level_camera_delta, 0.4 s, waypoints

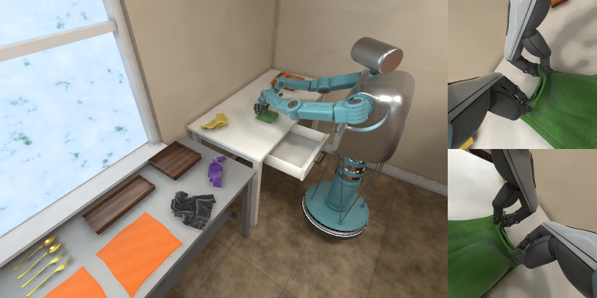R 274 913 1533, 5 100 -1, -98 5 20, 0, tips 17 39 124, 21 55 126, 3 50 123. L 219 916 1461, 2 100 -4, 45 -5 -89, 0, tips 16 -38 125, 22 -54 126, 3 -50 123. Base. Camera 1759, -3 65 76, 100 4 0

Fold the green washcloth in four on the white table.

R498501502501500501508t497495500i500505500m502511503 L497502501501500501508t499505499i500494500m501490502 B500500500
